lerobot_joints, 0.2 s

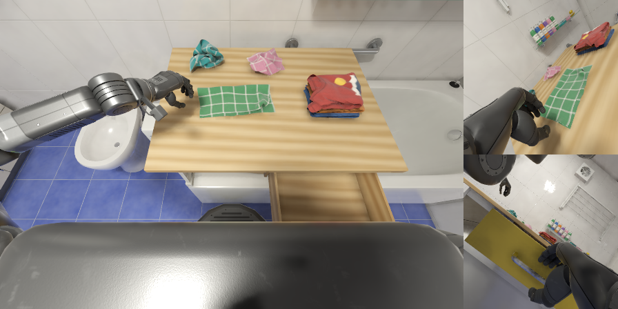R joints -67 -10 40 96 148 -73 -135, -9 -336 743, 70 8 -71, 71 9 70, 55, tips 15 12 124, 21 82 125, 4 82 125, -12 83 122, -27 85 109. L joints 62 62 -72 121 42 -39 39, 478 152 923, 28 -20 -94, -77 53 -34, 24, tips 15 -27 125, 21 -66 126, 4 -66 125, -12 -67 121, -28 -69 109. Torso joints 283. Base. Head 0 62. Camera 74 1 1352, 43 0 -90, 0 -100 0
{"right_j1.pos": -66.8, "right_j2.pos": -9.5, "right_j3.pos": 40.3, "right_j4.pos": 95.8, "right_j5.pos": 147.7, "right_j6.pos": -73.5, "right_j7.pos": -135.3, "right_grip.pos": 57, "right_thumb_x.pos": 14.6, "right_thumb_y.pos": 12.3, "right_thumb_z.pos": 124.1, "right_index_x.pos": 20.8, "right_index_y.pos": 81.6, "right_index_z.pos": 125.3, "right_middle_x.pos": 3.9, "right_middle_y.pos": 82.4, "right_middle_z.pos": 125.1, "right_ring_x.pos": -12.2, "right_ring_y.pos": 82.8, "right_ring_z.pos": 121.7, "right_little_x.pos": -27.4, "right_little_y.pos": 84.9, "right_little_z.pos": 109.4, "left_j1.pos": 62.3, "left_j2.pos": 61.6, "left_j3.pos": -72.3, "left_j4.pos": 121.4, "left_j5.pos": 41.7, "left_j6.pos": -38.9, "left_j7.pos": 38.7, "left_grip.pos": 25, "left_thumb_x.pos": 14.9, "left_thumb_y.pos": -27.1, "left_thumb_z.pos": 124.5, "left_index_x.pos": 21.0, "left_index_y.pos": -66.4, "left_index_z.pos": 125.6, "left_middle_x.pos": 4.1, "left_middle_y.pos": -66.0, "left_middle_z.pos": 125.3, "left_ring_x.pos": -12.3, "left_ring_y.pos": -66.5, "left_ring_z.pos": 121.1, "left_little_x.pos": -28.0, "left_little_y.pos": -69.3, "left_little_z.pos": 109.4, "t1.pos": 283.2, "forward.pos": 0.0, "left.pos": 0.0, "turn_left.pos": 0.0, "pan.pos": -0.1, "tilt.pos": 62.0}

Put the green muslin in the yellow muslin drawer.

{"right_j1.pos": -66.6, "right_j2.pos": -5.5, "right_j3.pos": 42.4, "right_j4.pos": 94.5, "right_j5.pos": 146.4, "right_j6.pos": -75.7, "right_j7.pos": -132.5, "right_grip.pos": 58, "right_thumb_x.pos": 14.7, "right_thumb_y.pos": 11.8, "right_thumb_z.pos": 124.1, "right_index_x.pos": 20.8, "right_index_y.pos": 82.0, "right_index_z.pos": 125.3, "right_middle_x.pos": 3.9, "right_middle_y.pos": 82.7, "right_middle_z.pos": 125.0, "right_ring_x.pos": -12.2, "right_ring_y.pos": 83.1, "right_ring_z.pos": 121.7, "right_little_x.pos": -27.4, "right_little_y.pos": 85.1, "right_little_z.pos": 109.4, "left_j1.pos": 62.2, "left_j2.pos": 61.5, "left_j3.pos": -72.4, "left_j4.pos": 121.3, "left_j5.pos": 41.6, "left_j6.pos": -38.8, "left_j7.pos": 38.7, "left_grip.pos": 25, "left_thumb_x.pos": 14.7, "left_thumb_y.pos": -26.8, "left_thumb_z.pos": 125.0, "left_index_x.pos": 21.1, "left_index_y.pos": -66.7, "left_index_z.pos": 125.7, "left_middle_x.pos": 4.1, "left_middle_y.pos": -65.9, "left_middle_z.pos": 125.3, "left_ring_x.pos": -12.2, "left_ring_y.pos": -66.6, "left_ring_z.pos": 121.1, "left_little_x.pos": -27.9, "left_little_y.pos": -69.4, "left_little_z.pos": 109.4, "t1.pos": 283.9, "forward.pos": 0.0, "left.pos": 0.0, "turn_left.pos": 0.0, "pan.pos": 0.0, "tilt.pos": 62.0}
